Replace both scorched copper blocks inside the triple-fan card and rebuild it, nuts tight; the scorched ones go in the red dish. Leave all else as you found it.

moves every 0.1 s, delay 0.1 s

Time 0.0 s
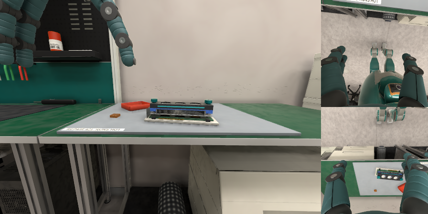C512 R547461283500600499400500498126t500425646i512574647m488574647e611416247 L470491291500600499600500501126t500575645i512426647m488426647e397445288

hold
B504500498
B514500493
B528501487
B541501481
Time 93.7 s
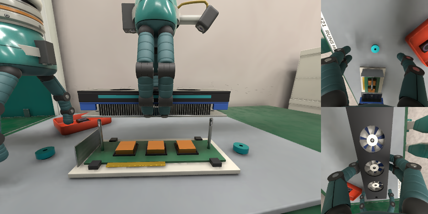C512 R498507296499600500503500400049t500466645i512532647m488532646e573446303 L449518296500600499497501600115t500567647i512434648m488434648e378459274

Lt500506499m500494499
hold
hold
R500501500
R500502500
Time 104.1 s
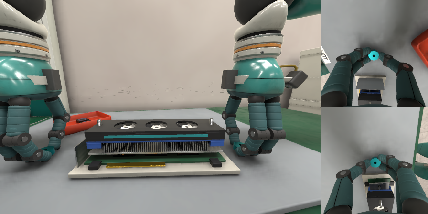C512 R537527299500600500503500400016t500483645i512515647m488517647e610457287 L449527297500600500496500600015t500517645i512485646m488485646e378463275

R496475499500473500500m500495498 L515478499499478500500
R495477499500461500500t500506498i500495498 L521477500499471499500m500505499
R495482499500452500500e496492501 L523477500500466499500t500493498e518489517
R494486499500449499500t500507498m500494499 L524478499500464500500i500506498m500506498e520487518
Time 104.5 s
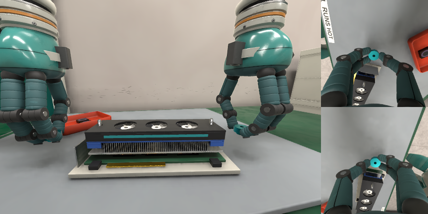C512 R536517299500600500540500408016t500483645i512515646m488517646e610453287 L455518297500600500467500595015t500517645i512485646m488485646e382460280

R494489499500449499500t500508497m500494498 L525479499500464500500e522486518
R494492498499448500500 L525481500500464499500
R494493499499448500500 L524483500500464499500
R494495499500449499500 L522489500499467499500
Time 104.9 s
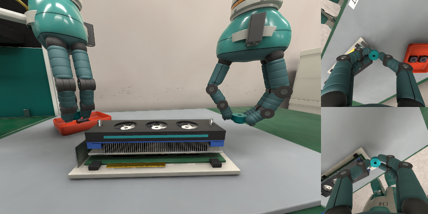C512 R533512298500600500593500463016t500483645i512515646m488517647e608452288 L466509296500600500423500564015t500517645i512485646m488485647e391454287

R493495499500449500500e494501505 L518497500499472500500
R494496499500448500500e495501503 L511504500500482500500
R494496499500448500500e495502504 L505507500
R494496498500448500500e495503504 L501506500500498499500
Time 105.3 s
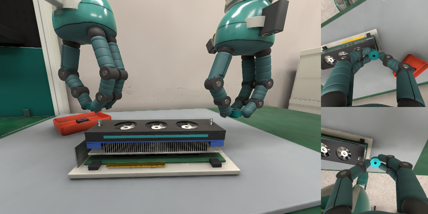C512 R531510298500600500592500539016t500484645i512515646m488517646e605453290 L473507296500600500404500528015t500517645i512485646m488485647e399452292

R494496499500449499500e495503505
R494497499500449499500e493505506 L500501500
R494497499500448500500e492505505
R494496499500448500500e494503504
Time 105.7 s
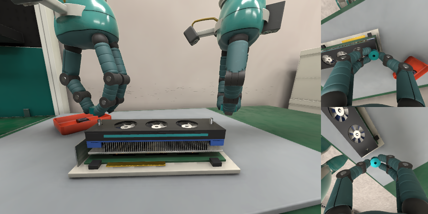C512 R528508297500600500538500593016t500484645i512515646m488517646e603454293 L474508296500600500404501527015t500517645i512485646m488485647e399453292

R494497499500449499500
R494499498499449499500
R494498499499448500500
R494498499500448500500e495503504
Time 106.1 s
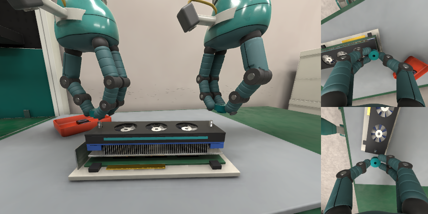C512 R525508297501600500462500592016t500484645i512515646m488517646e600458295 L474509296501600500404501527015t500517645i512485646m488485647e399454292

R494498499500449500500
R494499498500452499500
R495501499500458499500
R497504500500471500500
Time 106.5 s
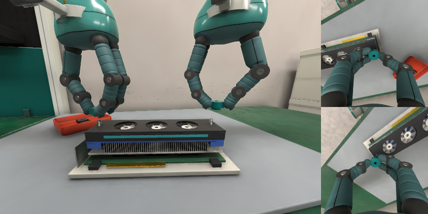C512 R523506296500600500408500540016t500484645i512515646m488517646e597459297 L474509296501600500404501527015t500517645i512485646m488485647e399453292

R499505500500484500500
R500504500500493500500
R500502500
R500501500
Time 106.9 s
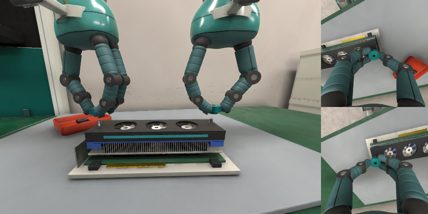C512 R522508296500600500401500511016t500484645i512515646m488517646e596462298 L474509296501600500404501527015t500517645i512485646m488485647e399453292

R500501500500500500500
hold
hold
hold
R499501500500499500500 L500501500500499501500
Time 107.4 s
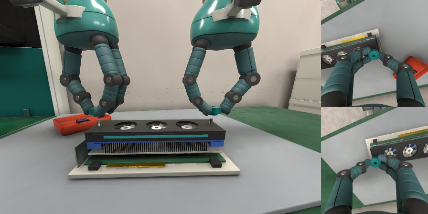C512 R522508296500600500401500511016t500484645i512515646m488517646e596462298 L474509296501600500404501527015t500517645i512485646m488485647e399453292

R499502500500496500500 L500503500500496501500
R500504500500496500500 L500504499500496500500
R500505500500497500500 L500504499500497500500
R499505500 L500505500
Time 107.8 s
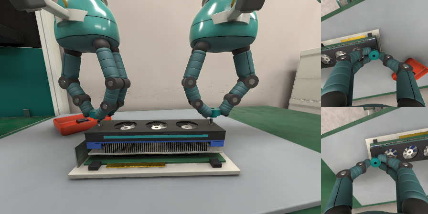C512 R522510296500600500400500507016t500484645i512515646m488517646e596463298 L474510296500600500403500522015t500517645i512485646m488485647e399454292

R500504500500499500500 L501505500
R500504500 L501505500t500492497
R500504500 L500504500
R500504500 L500503500
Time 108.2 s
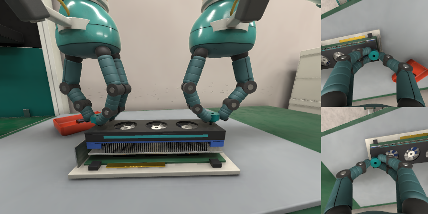C512 R522512296500600500400500505016t500484645i512515646m488517646e596464298 L474512296500600500402500521015t500517645i512485646m488485647e399455293

L500501500
hold
hold
R500500500500504500500 L500501500500504500500
R500500500500509500500 L499501500500509500500
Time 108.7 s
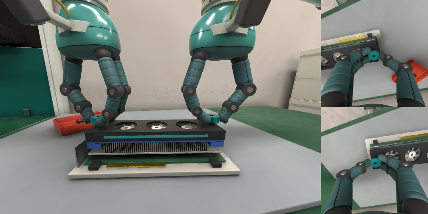C512 R522512296500600500400500505016t500484645i512515646m488517646e596465298 L474512296500600500402500522015t500517645i512485646m488485646e399455293

R500500500500515500500e501494499 L499501500500515500500
R500500499500522500500 L499501501500522500500
R499500499500535500500 L499501501500536501500
R499500499500548500500 L500501501500548501500
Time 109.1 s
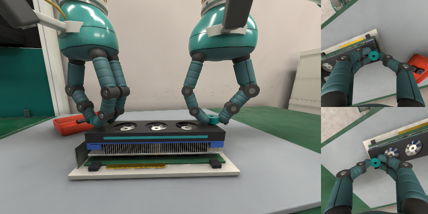C512 R522513296500600500404500527016t500484645i512515646m488517646e596463298 L474513296500600500410500543015t500516645i512484646m488485647e399456293

R499500499500553501500 L500501501500553501500
R499500499500554501500e501493499 L500501501500554500500e501502500
R499500499500554500500 L500501501500554500500
R499500500500554500500 L500500500500554501500
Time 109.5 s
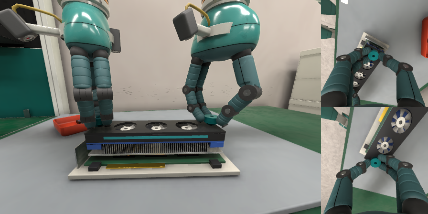C512 R521513296500600500449500586016t500484645i512515646m488517646e596462298 L474513296500600500464500593015t500516645i512484646m488485647e399458293

R499500500500554500500 L500501500501554501500
R499500500500554500500e501492499 L500501500500554500500
R498500500501554500500 L500501500500554500500
R499500500501555500500 L500501500500554501500
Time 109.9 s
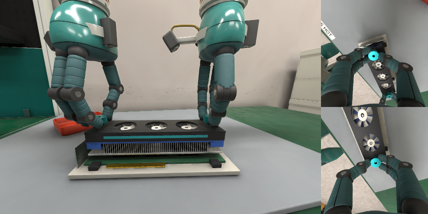C512 R521513296500600499528500596015t500484645i512516646m488517646e595459298 L474513296500600500544500590015t500516645i512484646m488485647e400461294

R499500501500555501500 L500500500500554501500
R499500501500554501500e500494499 L500501500500554500500
R499500501500554500500 L500501499500554500500e499502500
R500500501500554500500 L500500499501554500500
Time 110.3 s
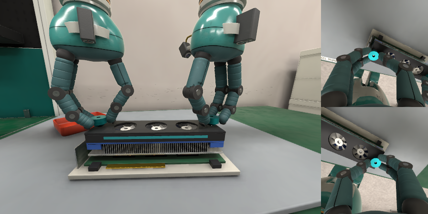C512 R520513296500600500590500544015t500484645i512516646m488517646e595457297 L475513296500600500596500530015t500516645i512484646m488485647e400464295

R500500501500554501500 L500501500501554500500
R500500500500554501500 L500501499500554501500
R500500500500554500500e500493499 L499500499500554501500
R500500501500554500500 L499501500500554500500
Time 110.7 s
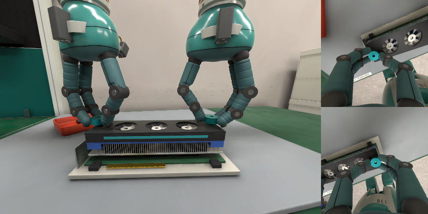C512 R520513297500600500594500465015t500484645i512516646m488517646e596455297 L475513296499600500587501451015t500516645i512484646m488485646e401465295

R500499500500554500500 L499500500500554500500e498503499
R501500500500554500500 L499500500500554501500
R501500500500554500500 L499501500500554501500
R501500500500554501500 L499501500500554500500
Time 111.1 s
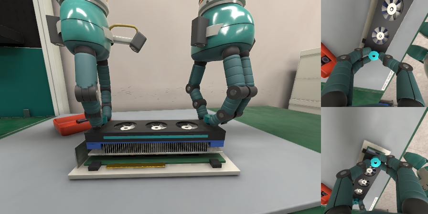C512 R521513297500600500538500408015t500484645i512516646m488516646e596452296 L474513295500600500523500403015t500517645i512485646m488485646e401467295

R501500500501555501500e501492497 L499500500500554500500e498501499
R501500499500555500500 L499500500500554501500e498491499
R500500499500554500500 L499501500500554501500
R500500499500554500500 L499501501500554501500e500501500
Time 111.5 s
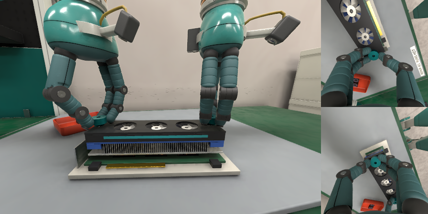C512 R521513297500600500458500409015t500484645i512515646m488516646e596449295 L474513296500600500445500416015t500516645i512485646m488485646e400467295

R500500499500554501500 L499500501500554501500
R500500499500550501500e502492497 L499500501500551500500
R500500499500532500500 L499501500499532500500
hold
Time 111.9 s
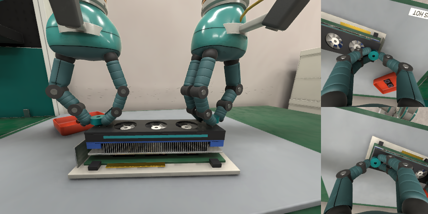C512 R522513296500600500406500466015t500484645i512515646m488516646e596446294 L474513296500600500402500481015t500516645i512484646m488485646e400468294

hold
hold
R500499500t500504499i500497499m500497499 L499500500t500497499i500503499m500503499
Rt500501500i500499500m500499500 L499499500t500501500i500501500m500501500
R500499500500499500500t500498500i500502500m500502500 L499499500500498500500t500502500i500499500m500499500
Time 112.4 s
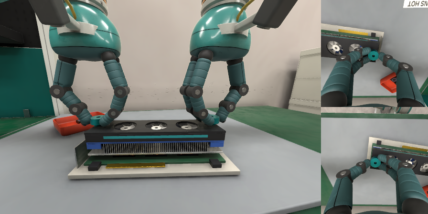C512 R522513296500600500403500476016t500483645i512515646m488516646e596445294 L474513296500600500400500490015t500516645i512484646m488484647e400468294

R500499500500496500500t500497500i500503500m500503500 L499499500501496500500t500503500i500498500m500498500
R500499500500488500500t500496500i500504500m500504500 L500500500501489500500t500504500i500496500m500496500
R500500500500479500500t500495500i500505500m500505500 L500500500500479500500t500505500i500495499m500495499
R499500501500465500500 L500500500500465500500i500495499e500495500
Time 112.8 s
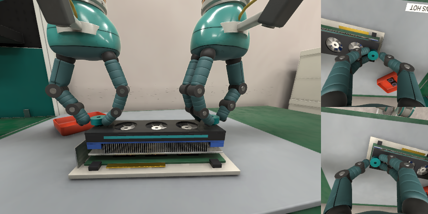C512 R522512296500600500407500463023t500480646i512519647m488520646e596446294 L474513296500600500402500478022t500520645i512481647m488481647e400468294

R499500501500452500500i500503500m500502500 L501500499500452499500i500496500m500497500
R499500501500447499500 L501500499500447499500i500499500
R499500500500446499500e499504502 L501500499500446500500t500501500e500493500
R499500500500445500500 L501500500500445500500i500501500
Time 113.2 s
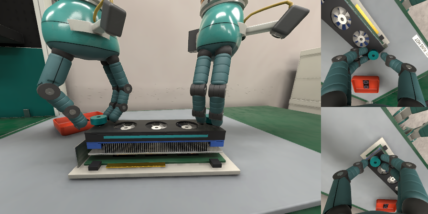C512 R521512297500600500454500411029t500477646i512522647m488522646e596449295 L474513296500600500441500420029t500523645i512477646m488477647e400466294

R499501500500445500500 L501500500500445499500
R499501500500445499500 L501500500500446499500
R499500500500446499500e499504502 L501500500500446499500e499493499
R499500500500446500500 L501500500500445499500
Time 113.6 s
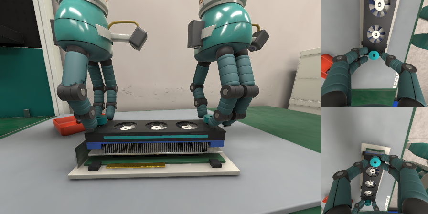C512 R521513297500600500534500406029t500477646i512522647m488522646e596451296 L474513295500600500519500402029t500524645i512478646m488477647e400464294

R499500499500445500500 L501500500500445500500
R499500499500445500500 L501500501500446500500
R500500499500445499500e499504501 L501500501500446500500e500494500
R500500499500446499500 L500500501500446500500
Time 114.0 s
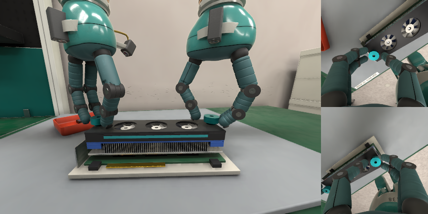C512 R520512296500600500592500461029t500477646i512522647m488522646e596454297 L475513296500600500585500447029t500524645i512478646m488477647e400462294

R500500499500446500500 L500500501500446499500
R500501499499445500500 L500500501500445499500e498493498
R500500499500445500500 L500500501500445500500
R501500499500446500500e500503500 L500499501500446500500
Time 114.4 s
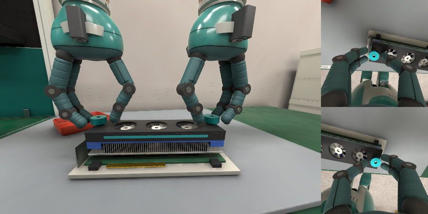C512 R520513296500600500591500542029t500477646i512522647m488522646e595457297 L475513296500600500596500527029t500524645i512478646m488477647e400459294

R501500499500446499500 L500500501500446500500
R501500499500445499500 L499500501501445500500
R501500500500445500500 L499500500501445499500e499494498
R501500500500445500500e501505500 L499500500500446499500
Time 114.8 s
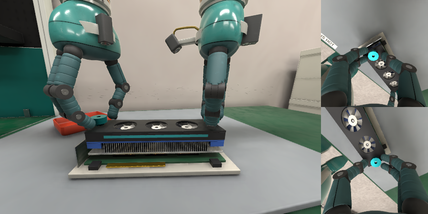C512 R521512296500600500531500595029t500477646i512522647m488522646e595459298 L474512297499600500545500589029t500524645i512478646m488477647e400457293

R501500500500446500500 L499500500500446499500
R501500501500446500500 L499500500500446500500
R501501501499445499500e500505501 L499501500499446500500e500494498
R501500501500445499500 L499500500500445499500
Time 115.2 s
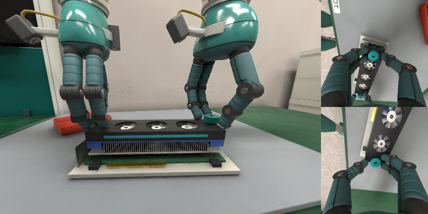C512 R521512296500600500451500587029t500477646i512522647m488522646e596462298 L474513297499600500466500594029t500524645i512478646m488477647e399454293

R500500500500446500500 L499500499500445499500
R500500500500446500500 L499500499500446500500
R501500501500449499500e501502500 L500500500500450500500e500492498
R500500501500468499500 L500500500500468499500
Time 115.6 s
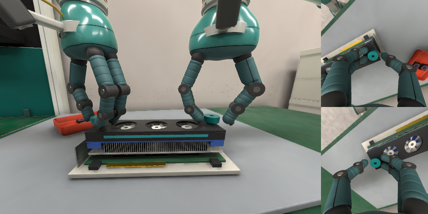C512 R522512296500600500403500524029t500477646i512522647m488522646e596464298 L474513296499600500408499539029t500524645i512478646m488477647e399452292

R500500500500489500500
R500501500
hold
Rt500504500i500496500m500496500 Lt500496500i500503500m500505500
Rt500505500i500495500m500495500 Li500504500
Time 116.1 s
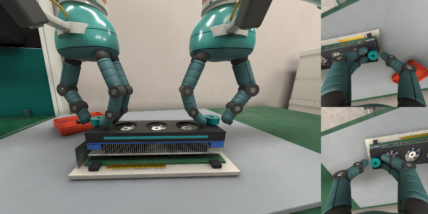C512 R522513296500600500400500505029t500477646i512522647m488522646e596465298 L474513296500600500402500522029t500524645i512478646m488477647e399450291

Rt500505500i500495500 Lt500496500m500505500
R500500500500501500500t500505500i500495500m500495500 L500500500500501500500t500496500i500504500m500505499
Rt500505500i500495500m500495500 Lt500496500i500504500m500505499
R499500500500502500500t500503500i500499500m500495500 L500500500500502501500t500496500i500499500m500501500
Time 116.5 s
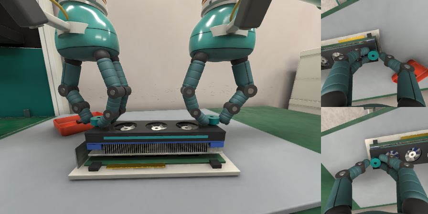C512 R522513296500600500400500506019t500482646i512518647m488518646e596465298 L474513296500600500403500522021t500519645i512481646m488482647e399451291

R499500500500504500500t500503499i500497499m500498499 L500500500500504501500t500501500i500500501
R500500500500511500500t500507497i500495498m500496498 L500500500500511500500t500497499i500503499m500503499
R500500499500521500500t500510495i500492497m500494497 L500500500500521500500t500493497i500507498m500507498
R500500499500535500500t500508497i500494498m500495498 L500500501500535500500t500489496i500509497m500509497
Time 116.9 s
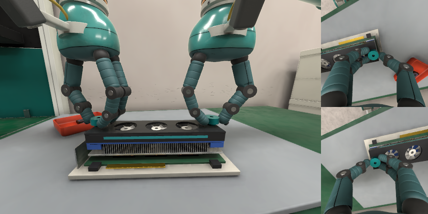C512 R521513296500600500401500515017t500483646i512517647m488516647e596464298 L474513296500600500405500531019t500518645i512481647m488483647e399451292

R499500499500548500500t500508497i500493498m500494498 L500500501500547500500
R499500499500553500500i500494498e500494500 L500500500500553500500i500509497
R499500499500554500500t500509497i500493498 L501499500500554501500m500508497e502503502
R499499499500555501500t500510497m500493498 L501499500500555501500
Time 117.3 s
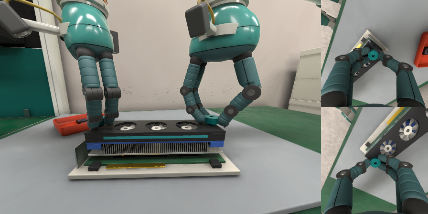C512 R521513296500600500430500572016t500483645i512516646m488516646e595463298 L474513297500600500443500582015t500516645i512482646m488484646e399454292

R499500499501555501500t500511496i500492497m500492497 L501500500500555501500
R499500499500554500500 L500500500500554500500
R499500500500554500500i500491497m500491497e498493500 L500499500500554500500
R499500500500555500500 L500499500500555501500e500501501
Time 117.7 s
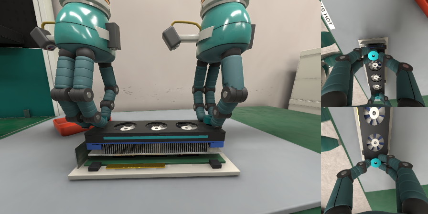C512 R521513296500600500505500600015t500484645i512516647m488516646e595461298 L474513297500600500521500598015t500516645i512483646m488484646e400456293

R499499500500555500500 L500500499501555501500
R499500501500554500500 L500500499500554500500
R499500500500554500500e501493499 L500499499500554500500
R499499500501555501500 L500499500500554500500
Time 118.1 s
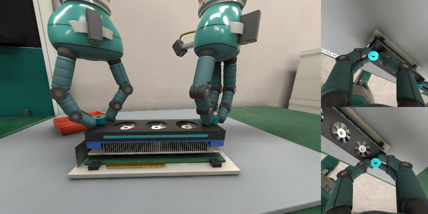C512 R521513296500600500577500564015t500484645i512516647m488516646e595458298 L475513296500600500586500551015t500516645i512483646m488485646e400458294

R500500500501555501500 L499500499500555501500
R500500500500554500500 L499500499500555501500
R500499501500554500500e500492499 L499500500500554500500e500503500
R500499500500555500500 L499499500500554500500
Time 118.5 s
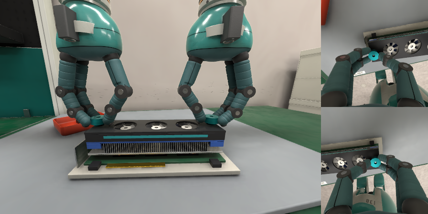C512 R520513296500600500599500487015t500484645i512516647m488516646e595455297 L475513296499600500596501471015t500516645i512484646m488485646e400461294

R500500500500555501500 L499499500501554500500
R500500500500554501500e501494498 L499500500500554500500
R500499500500554500500 L499499500500555501500
R500499500500555500500 L499500500500555501500
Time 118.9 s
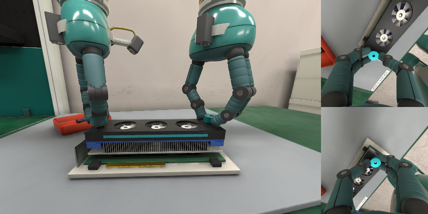C512 R521513297500600500557500418015t500484645i512516647m488515646e596452296 L474513295500600500544500410015t500516645i512484646m488485646e400463294

R500500500500555501500e501493498 L499500500500554500500e500504500
R500500499500554501500 L499499500500554500500
R500499499500554500500 L499499500500555500500
R500499499500554500500 L499500501500555500500
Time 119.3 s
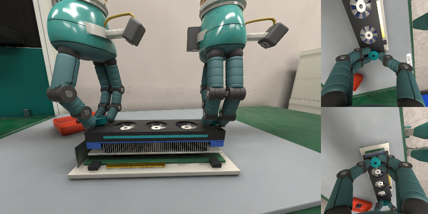C512 R521513297500600500479500402015t500484645i512516647m488515646e596450296 L474513295500600500464500407015t500516645i512484646m488485646e400465294

R500499499500555500500e500492497 L499499501500554500500e501503500
R500499499500555501500 L499499501500554501500
R500499499501551501500 L499500501500551501500
R500499499500531500500 L499500501500532500500
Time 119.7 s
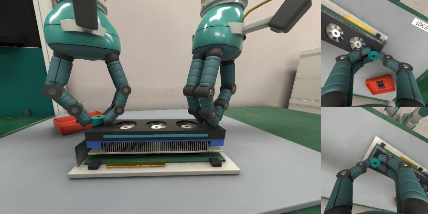C512 R522513296500600499414500449015t500484646i512515647m488515646e596447295 L474513296500600500407500463015t500516645i512483646m488485646e400467295

R500499500500511500500 L499499500
hold
hold
hold
